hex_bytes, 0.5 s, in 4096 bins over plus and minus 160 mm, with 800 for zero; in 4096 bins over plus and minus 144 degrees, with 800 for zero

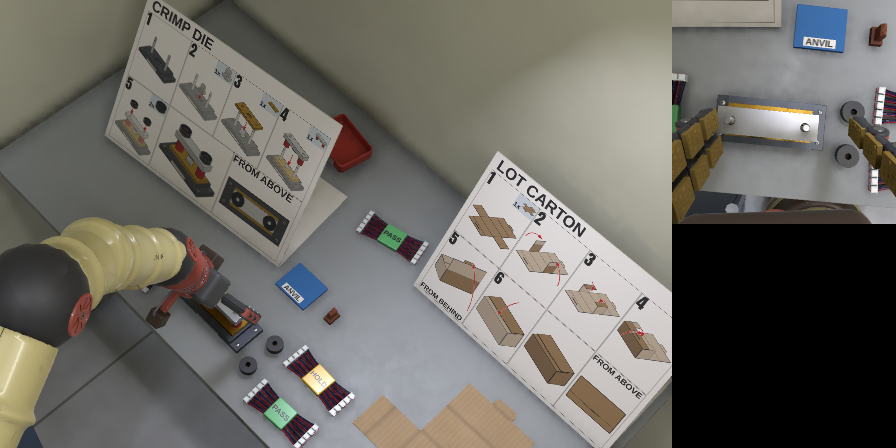R -87 1614 823, 25 93 26, 79 -4 -61, 115. Base. Camera 2489, 5 86 51, 100 -6 0

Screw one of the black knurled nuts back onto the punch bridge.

6F9A257BA8297846F3881800800800
